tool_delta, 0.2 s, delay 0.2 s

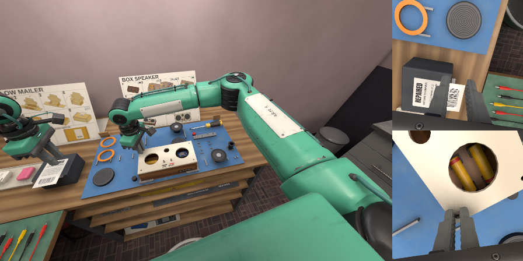R -240 480 372, 1 100 1, -13 2 -99, 8. L -475 393 268, 0 100 -1, 24 -1 -97, 22. Base. Camera 574, 0 70 72, 100 0 0

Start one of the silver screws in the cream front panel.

R500500502500499570493 L500500500 B500500500
